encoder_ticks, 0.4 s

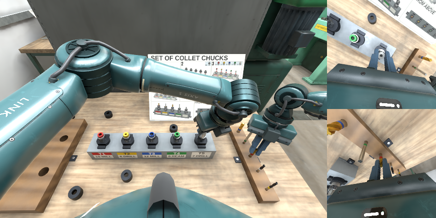R joints 92 71 -107 111 -81 82 -113, 356 -318 73, -23 12 -97, -49 -87 0, 8. L joints 97 -14 -101 84 -100 87 -64, 399 -138 129, 32 11 -94, 30 -95 0, 17. Torso joints 435. Base. Head 0 44. Camera 111 0 507, 72 0 -69, 0 -100 0
3094,2858,835,3310,1130,2979,759,8,3152,1890,902,3001,916,3038,1320,17,435,0,0,2048,2048,2548

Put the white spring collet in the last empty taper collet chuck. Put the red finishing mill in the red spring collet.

3094,2858,835,3311,1130,2979,760,0,3135,1886,883,3000,901,3022,1328,9,435,0,0,2048,2048,2548
